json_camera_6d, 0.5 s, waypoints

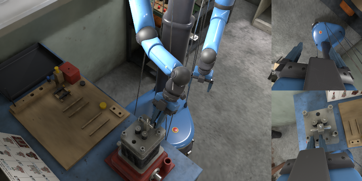R 81 133 1137, -40 84 37, -73 -54 42, 18. L 342 -23 1502, -2 63 78, -93 -29 21, 94. Base. Camera 2040, 2 -63 -78
{"right": {"position": [0.081, 0.133, 1.137], "rotation": [-0.547, 0.102, -0.831, -0.734, -0.535, 0.418], "gripper": 0.018}, "left": {"position": [0.342, -0.023, 1.502], "rotation": [-0.356, 0.722, -0.594, -0.934, -0.290, 0.207], "gripper": 0.094}, "base": [0.000, 0.000, 0.000]}

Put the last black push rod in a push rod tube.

{"right": {"position": [0.062, 0.085, 1.145], "rotation": [-0.555, 0.090, -0.827, -0.723, -0.543, 0.426], "gripper": 0.028}, "left": {"position": [0.342, -0.023, 1.502], "rotation": [-0.356, 0.721, -0.594, -0.934, -0.290, 0.208], "gripper": 0.094}, "base": [0.000, 0.000, 0.000]}
